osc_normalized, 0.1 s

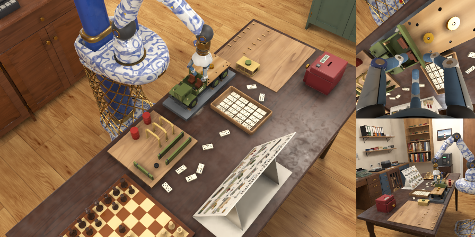R 414 110 153, -9 -1 -100, 89 46 -8, 39, tips 0 -27 147, 23 14 146, -24 14 147. Base. Camera 1156 -804 1398, -42 42 -80, 76 65 -6

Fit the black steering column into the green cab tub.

[0.035, -0.144, 0.031, 0.000, -0.010, 0.066, 0.57, 0.000, 0.009, 0.003, 0.000, 0.000, 0.000, 0.007, -0.006, 0.003, 0.000, 0.000, 0.000]
